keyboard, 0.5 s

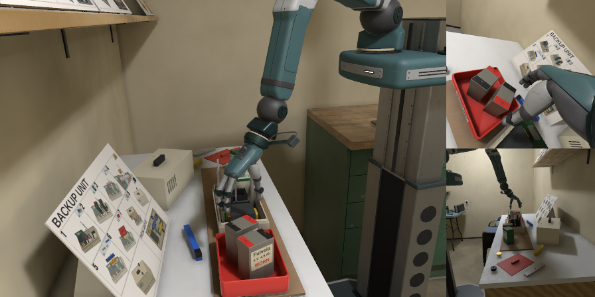R 27 427 780, 2 100 -7, -84 -2 -54, 84, tips 15 -3 124, 21 96 125, 4 96 125. Camera 587, -2 35 94, 100 5 0

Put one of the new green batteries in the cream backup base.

> d16 r10 w114 k7 e19 l1 x1
